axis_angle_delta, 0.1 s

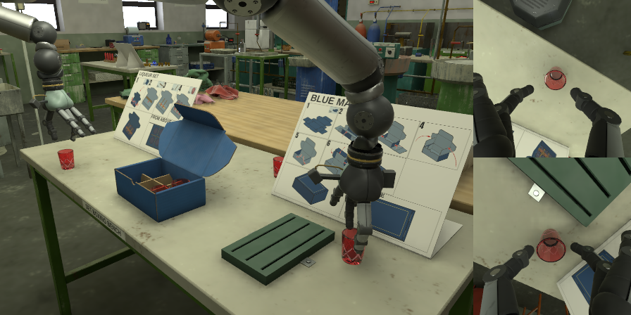R 579 -523 840, 3 3 -100, 74 68 4, 60, tips 0 -39 145, 23 102 129, 0 38 146, -23 102 129. L 374 390 889, 1 -10 -100, -41 91 -9, 60, tips 0 40 145, 23 -103 129, 0 -38 146, -23 -103 129. Base. Camera -22 -822 1220, 65 68 -33, 72 -69 -1

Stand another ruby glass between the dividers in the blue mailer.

right position: 0.0 0.0 0.0; rotation: -0.38 -0.87 -0.33 0.1; gripper: 5.8; thumb: 0.0 0.2 0.0; index: 0.0 0.0 0.0; middle: 0.0 -0.2 0.0; ring: 0.0 0.0 0.0
left position: 0.0 0.0 0.0; gripper: 6.0; thumb: 0.0 0.0 0.0; index: 0.0 0.0 0.0; middle: 0.0 0.0 0.0; ring: 0.0 0.1 0.0
base: 0.0 0.0 0.0
